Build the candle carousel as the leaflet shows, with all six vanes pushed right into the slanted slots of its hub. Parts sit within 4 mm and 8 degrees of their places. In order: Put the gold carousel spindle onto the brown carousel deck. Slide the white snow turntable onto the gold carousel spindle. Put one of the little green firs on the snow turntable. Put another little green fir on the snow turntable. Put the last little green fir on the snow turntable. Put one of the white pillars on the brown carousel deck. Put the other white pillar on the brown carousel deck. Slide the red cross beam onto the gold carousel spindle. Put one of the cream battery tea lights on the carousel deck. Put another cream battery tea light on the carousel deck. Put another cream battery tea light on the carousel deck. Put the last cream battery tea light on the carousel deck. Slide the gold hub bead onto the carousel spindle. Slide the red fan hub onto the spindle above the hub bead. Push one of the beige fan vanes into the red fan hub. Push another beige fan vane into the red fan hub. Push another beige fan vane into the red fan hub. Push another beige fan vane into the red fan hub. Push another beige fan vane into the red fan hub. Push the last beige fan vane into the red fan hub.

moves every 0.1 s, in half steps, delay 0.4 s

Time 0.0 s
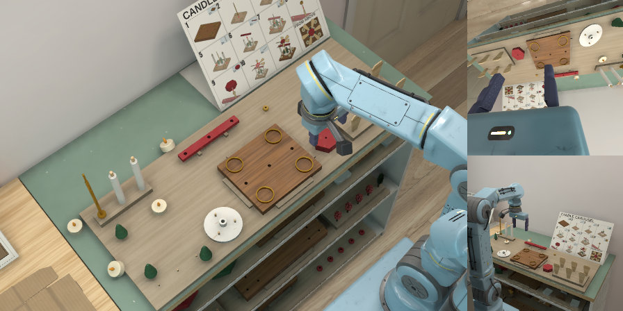C558 R531775431500600500424500435072e594723379

hold
B500504500
B500515500
B500530500
B500543500
B501551500
B501555500
B500554500
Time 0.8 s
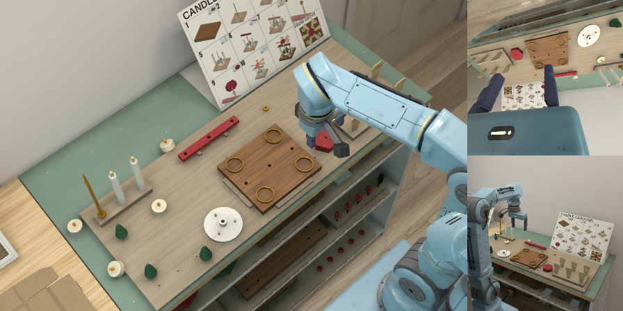C558 R528775429500600499424500435072e592723377

B500551500
B500543500
B500531500
B500516500
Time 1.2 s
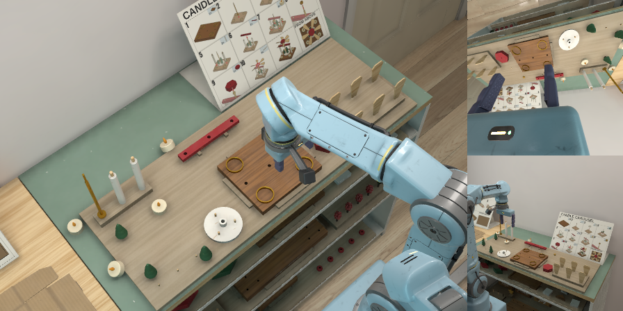C558 R510775414500600500424500435072e576723364

hold
hold
hold
hold
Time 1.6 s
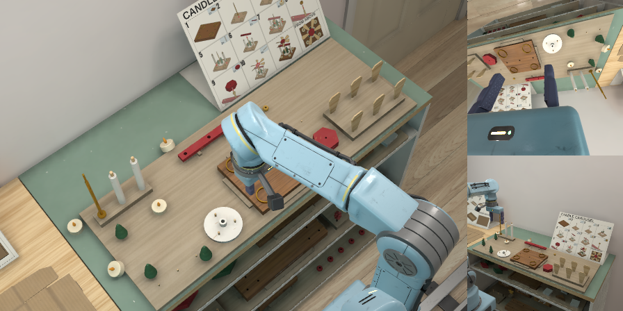C558 R497775403501600500424500435072e561723351

hold
R481502505498512501460
R460504511496524501460
R434508519491540502461
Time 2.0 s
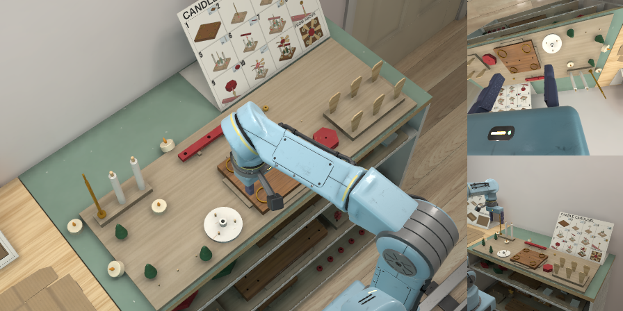C558 R497775403500600500424500435072e560723351

R412510523488552504500
R400512527488558504500
R398512529488562504500
R398510526488562504500
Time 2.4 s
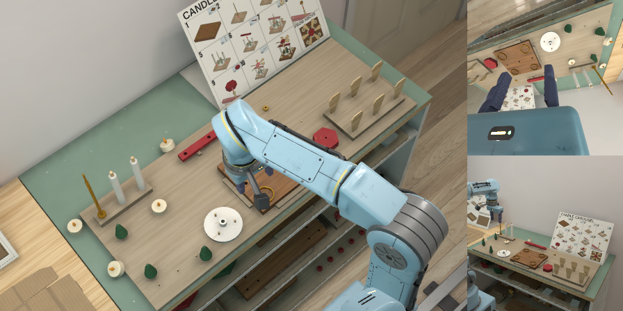C558 R491776405500600497416498445052e557723354

R397510527488562504500
R395510528486562505500
R397510530488562507500
R397512530489562506500
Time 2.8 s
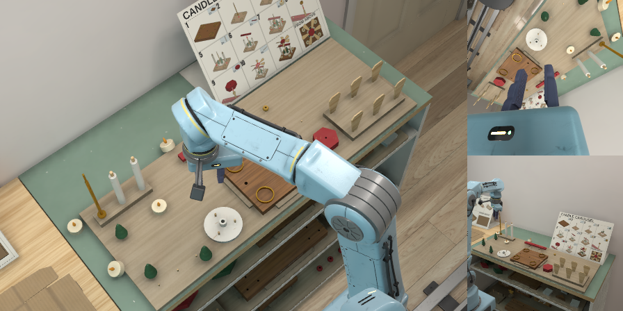C558 R473778410495599490402493482030e542726367

R398510529488562504500
R398510529488562504500
R397510530489562506500
R398510529489560506500
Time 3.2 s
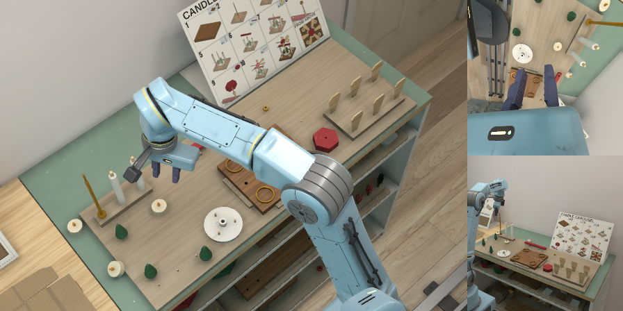C558 R447781417485598485407491535030e525733378

R404510527489558506500
R422510523492548506500
R439510520494536505500
R447508516495532504500
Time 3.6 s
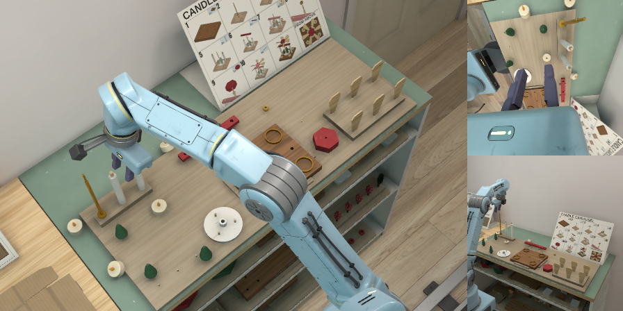C558 R424783423476596486434495575030e507744386

R455516514495526504500
R472526509497516502500
R488524504
R496512501501502502500
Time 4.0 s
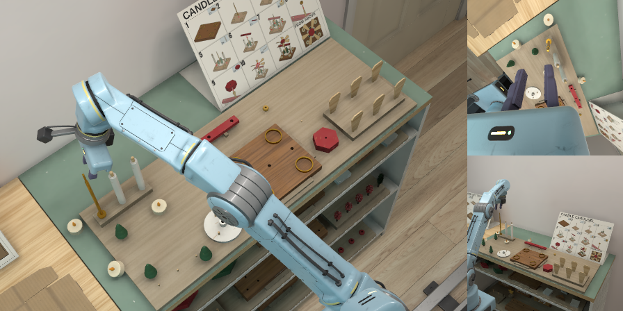C558 R409785428469595489462499593030e492759392

hold
R500500500500500500500
R500500500
hold
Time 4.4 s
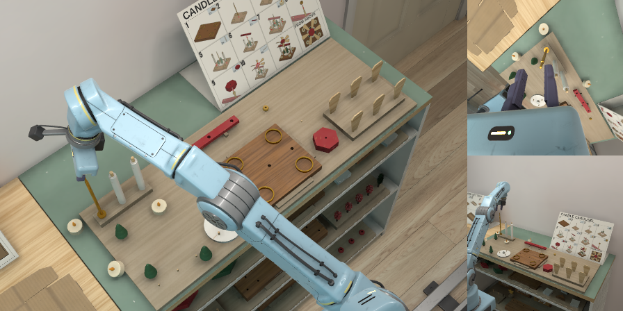C558 R403790429467594490472500596030e486767394

hold
hold
hold
hold
R499516498
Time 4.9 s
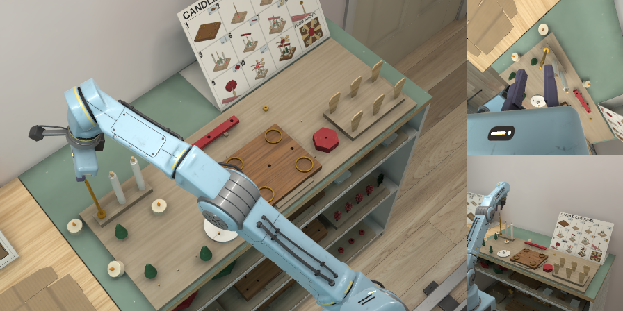C558 R403790430467594491473500596030e487766394

R500534497
R501544494
R499548496
R499548498
R502544499
R502538499
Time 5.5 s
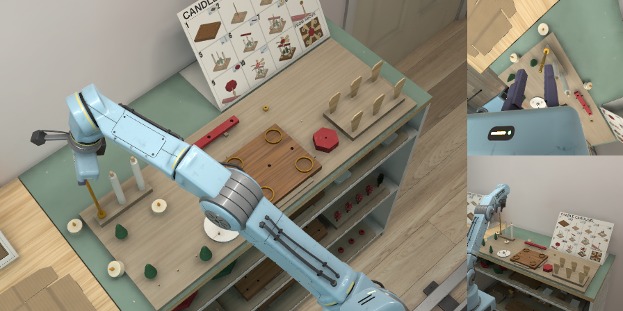C558 R403795429467594491473500596030e488764393

R500532497
R500524497
R502512496
hold
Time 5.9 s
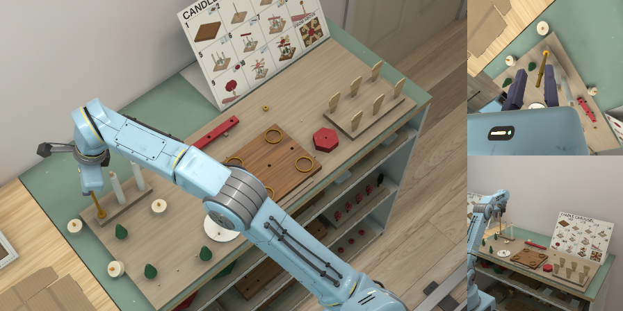C558 R403805428467594491473500596030e490761391

hold
hold
R500500500500500500470
hold
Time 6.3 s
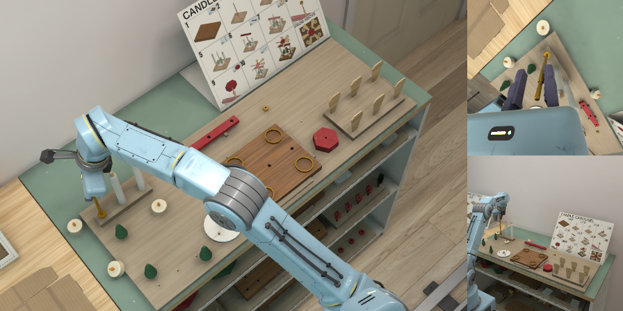C558 R403810428467594491473500596030e490760390

hold
hold
hold
hold
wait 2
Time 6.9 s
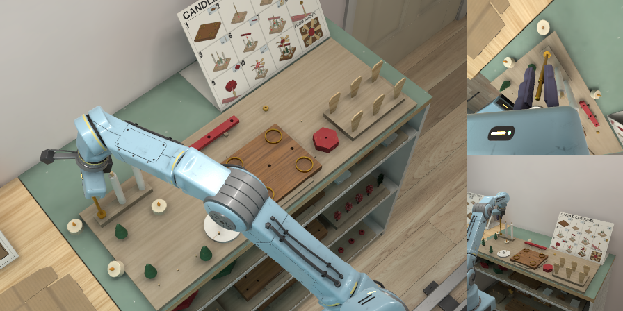C558 R403809428467594491473500596010e490760390

hold
hold
hold
hold
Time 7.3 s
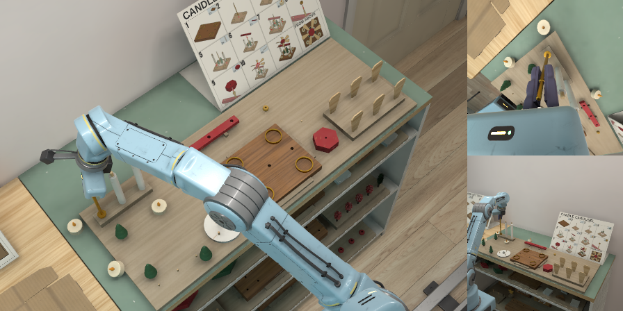C558 R404809428467594490473500596006e490760390

R500500503
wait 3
R498488501
R501474502
R507456502
R518448501
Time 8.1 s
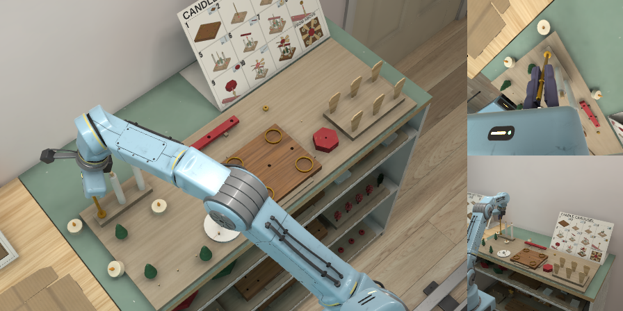C558 R404809428467594490473501596006e490760390

R548458500
R579476504
R602480507
R613482505
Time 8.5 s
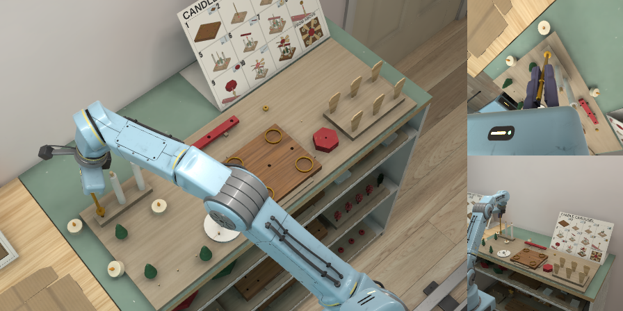C558 R404804428467594490473500596006e491759390

R625482507
R629480509
R625484517
R625488524
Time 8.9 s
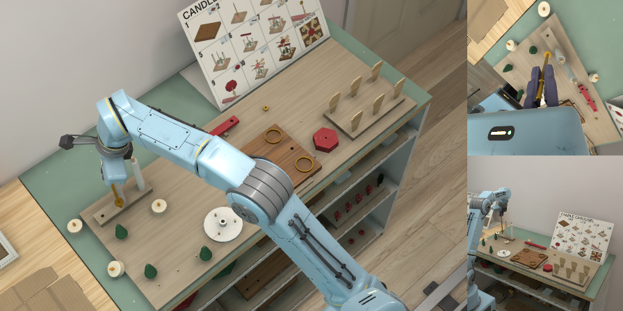C558 R419797429466594491473499596006e504747387

R623494534
R620498543
R619502552
R615506560
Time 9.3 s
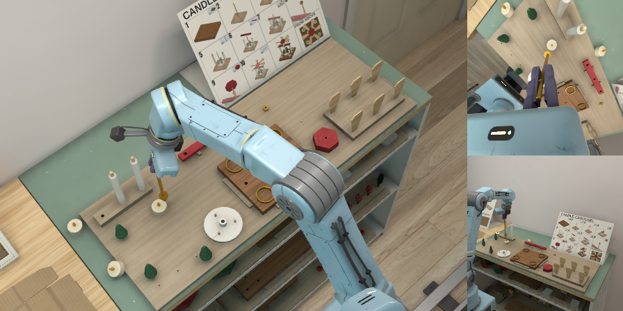C558 R447794431466594491473499596006e524734381

R612510565
R607512569
R605514570
R600518567
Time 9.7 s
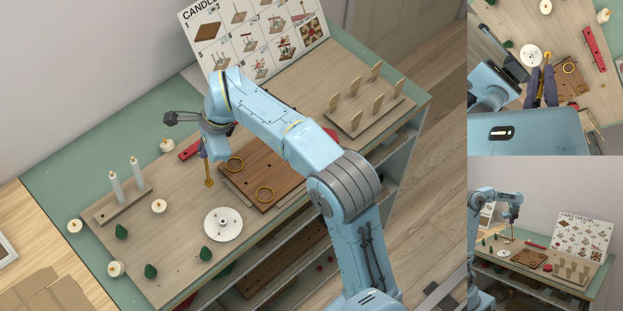C558 R474793439467594491473499596006e537729378

R579524553
R546532530
R517528512
R504516502
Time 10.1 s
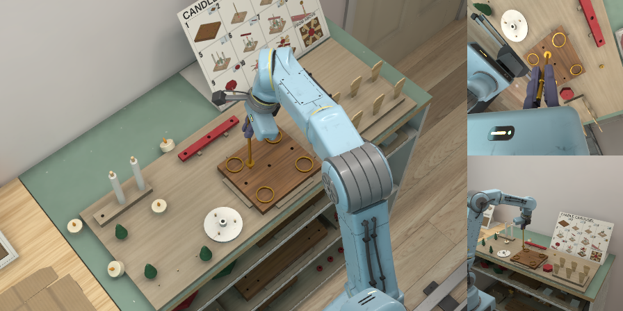C558 R498795454467594491472500596006e542729384

hold
hold
hold
hold
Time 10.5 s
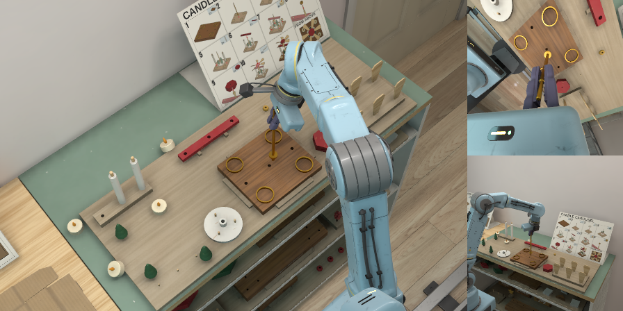C558 R509801461467594491473500596006e543731389

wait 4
R492504496
R487508493
R487510493
R491510495
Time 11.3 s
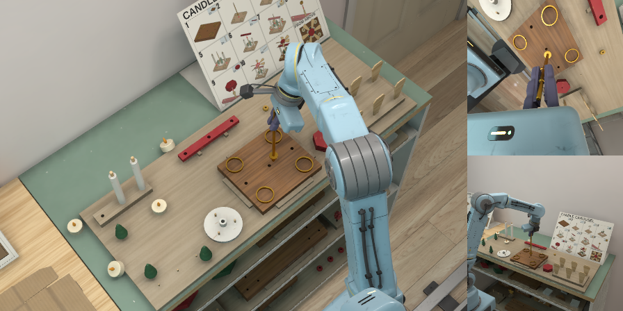C558 R509802461467594491473500596006e543731389

R495506496
hold
hold
hold
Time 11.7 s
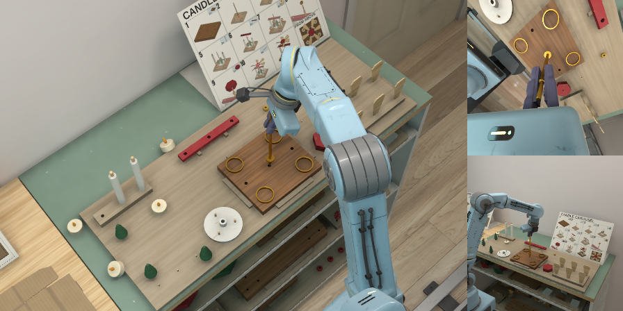C558 R507803460467594491473500596006e543731389

hold
R500504500
R500508500
R500510500
R500508500
R500512500
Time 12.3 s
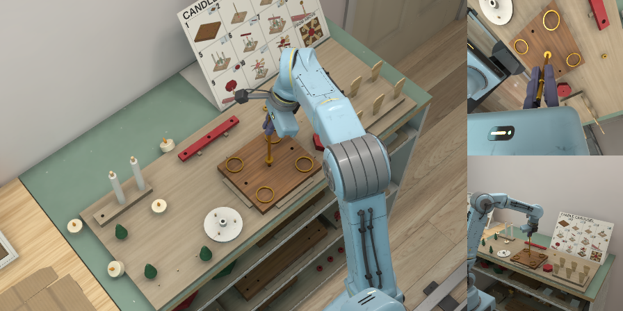C558 R506804460467594491473500596006e542731389

R500516500
R500500500
hold
hold
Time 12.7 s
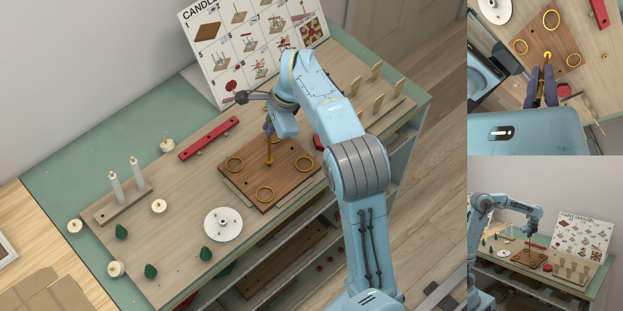C558 R507805460467594491473500596006e542731389

hold
hold
hold
R501500502
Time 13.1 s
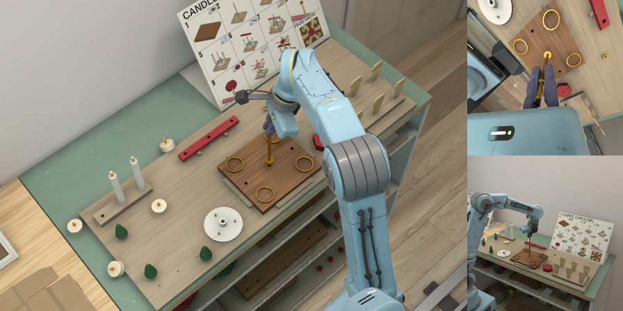C558 R507805460467594491473500596006e542731389

R501504502
R500506500
R500508500
hold
R500502500
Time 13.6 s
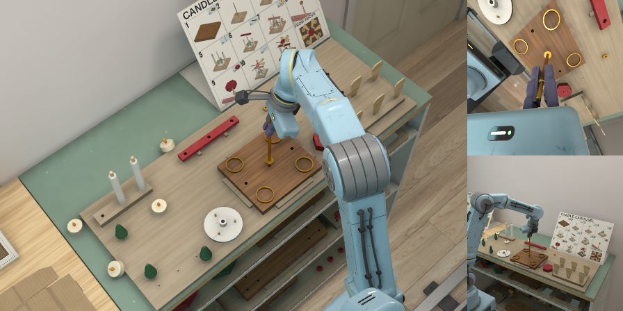C558 R507805460467594491473500596006e542731389

R500504500
R500506500
R500506500
R500506500
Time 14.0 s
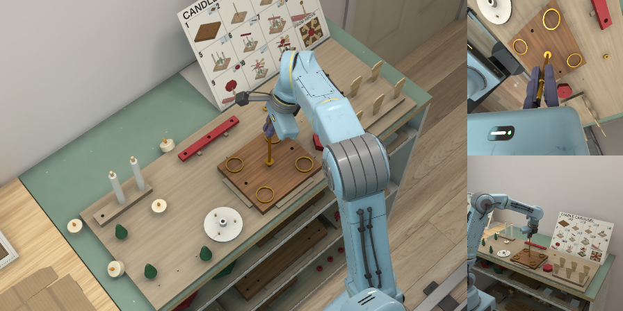C558 R507806460467594491473500596006e542731389

R500506500
R500506500
R500506500
R501506502
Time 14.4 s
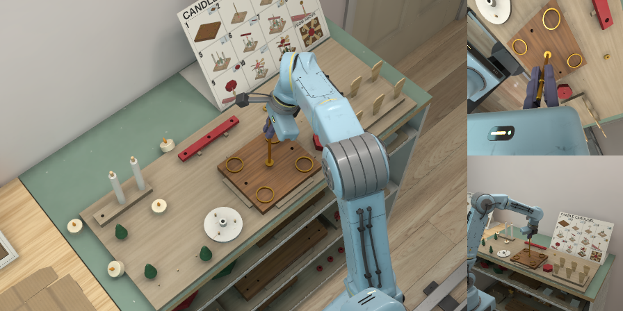C558 R507807460467594491473500596006e542732390

R501506502
R500508500
hold
hold
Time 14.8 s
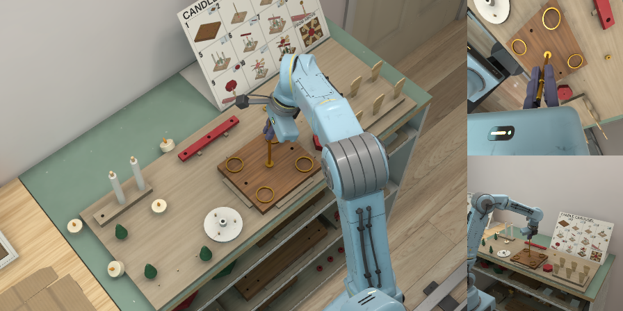C558 R507809460467594491473500596006e542732390

hold
R501506502
R500506500
hold
R499506498
R499506498
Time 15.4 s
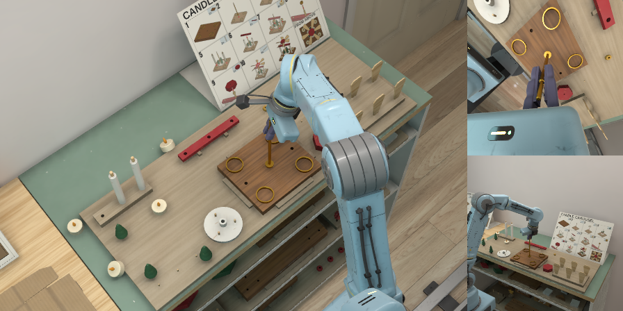C558 R507809460466594491473500596006e542732390

R497506500
hold
R498506504
hold
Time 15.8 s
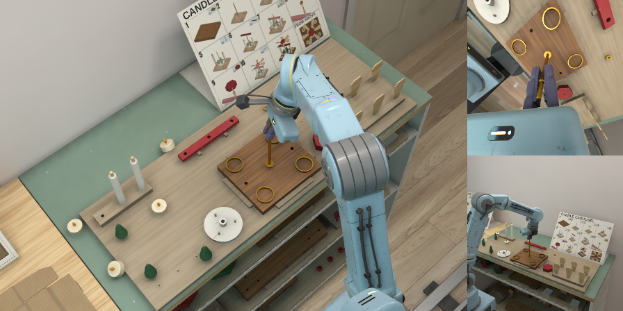C558 R507809459467594491473500596006e542732390

R502506503
hold
R503506500
R503508500
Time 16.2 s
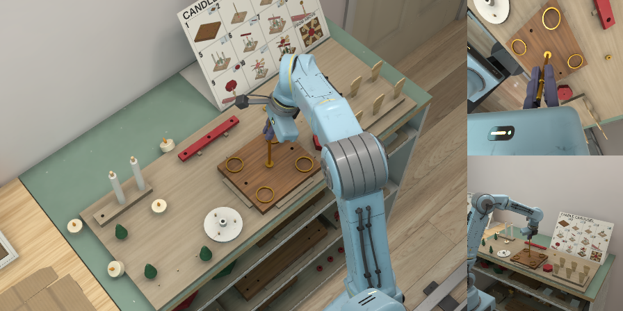C558 R507809460467594490473500596006e542732390

R504506499
R503506498
R500508497
hold
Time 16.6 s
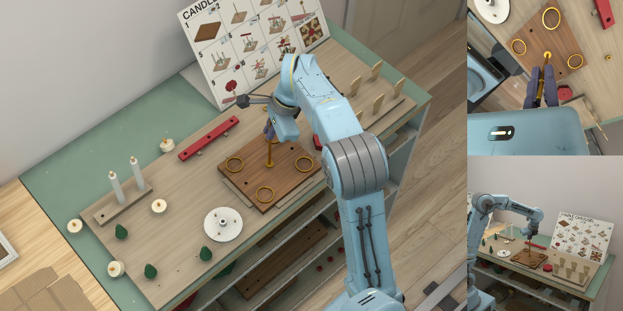C558 R507809460466594490473500596006e542732390

R500506497
R498506497
hold
R496506498
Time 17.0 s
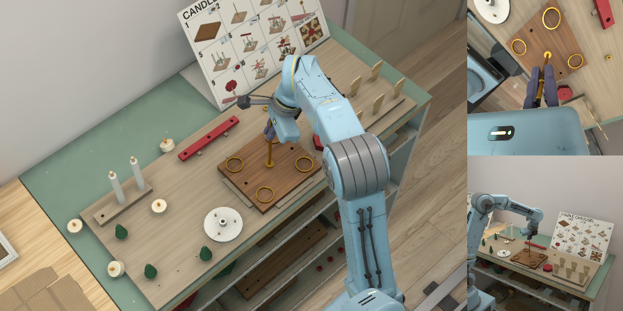C558 R507809459466594491473499596006e542732390

R496506501
hold
R496508501
R496506501
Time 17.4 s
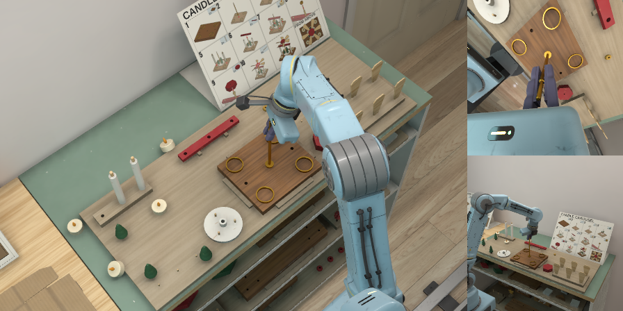C558 R507809459467594491473499596006e542731389

R497506502
R498506504
hold
R498506504
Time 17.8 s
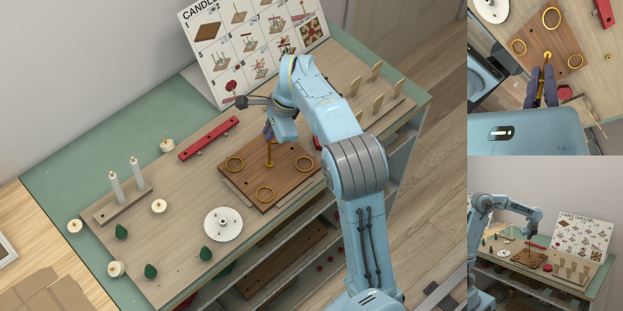C558 R506809459467594491473500596006e542732390

hold
R501508504
R502506503
R502506503
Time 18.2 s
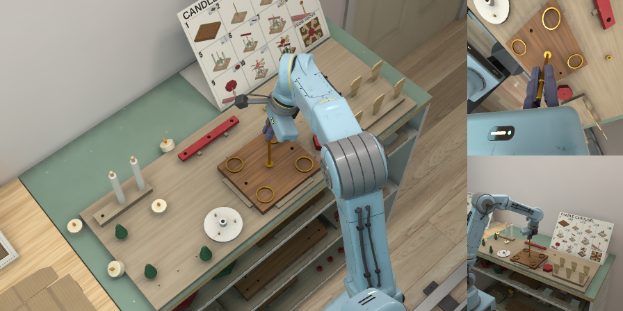C558 R506809460467594490473501596006e541732390

R502506503
R504506502
R504508502
R506506501
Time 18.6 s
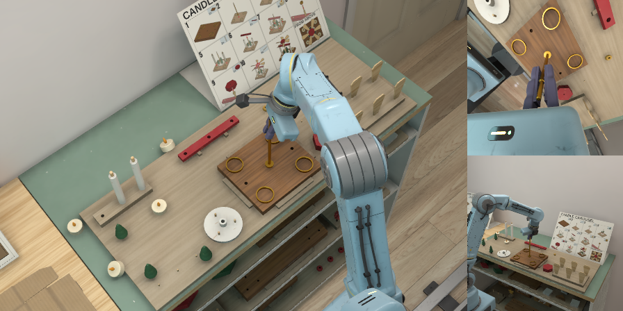C558 R507809460466594490473501596006e542732391

R504506499
hold
R504508499
R503508498
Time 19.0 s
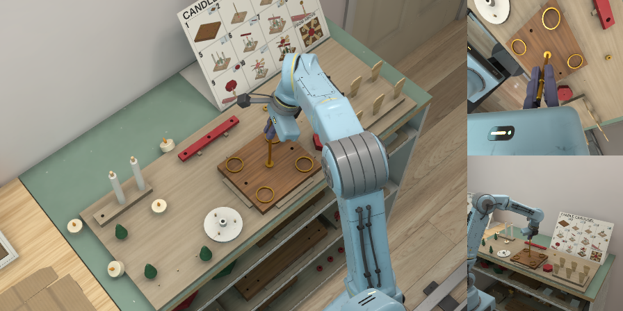C558 R507809460466593490473500596006e542732391

hold
R503506498
R502506496
R499508496
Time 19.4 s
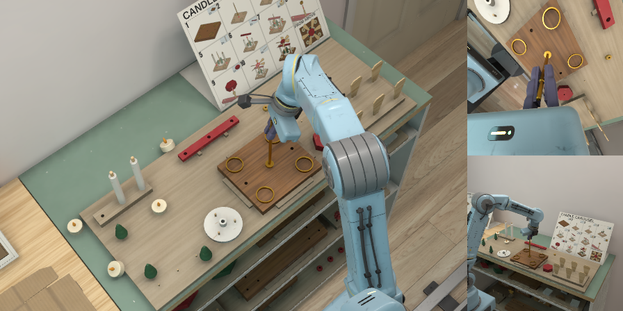C558 R507809460465593491473500596006e542732390

hold
R498506497
hold
R496506498
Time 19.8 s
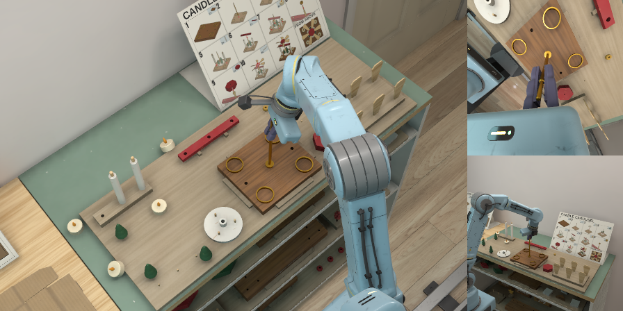C558 R507809459465593491473499596006e543731389

R496506498
R494508499
hold
R494506499
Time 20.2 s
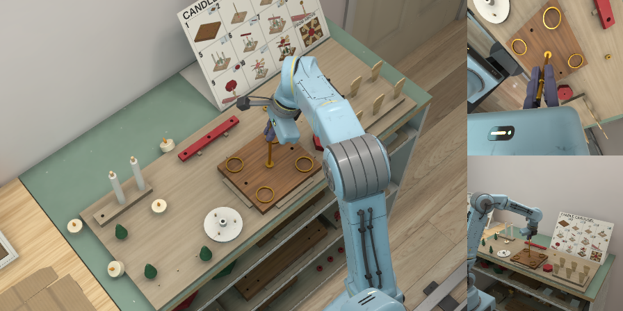C558 R507809459466594492473499596006e542731389

R494506499
R493506501
R493506501
hold
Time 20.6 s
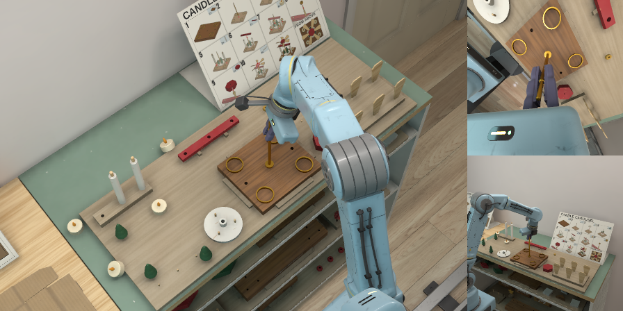C558 R507809459467594492473499596006e542731389

R496506501
R494506502
R495506504
hold
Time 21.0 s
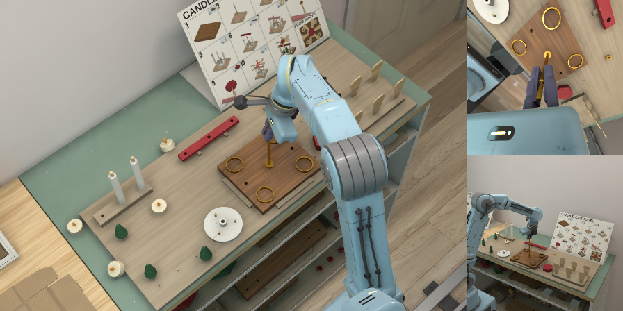C558 R506809459468594491473500596006e541732390

R498506504
hold
R498508504
R499506506
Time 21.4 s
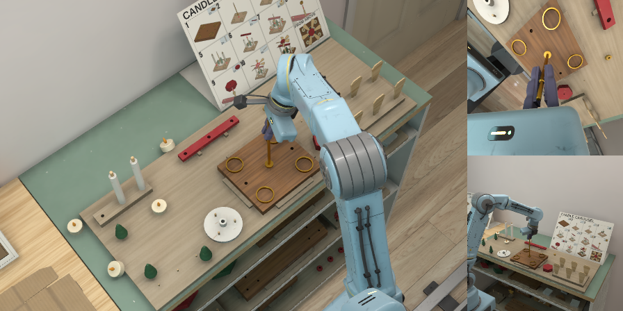C558 R506809460468594490473501596006e541732390

hold
R501506504
R504506505
hold
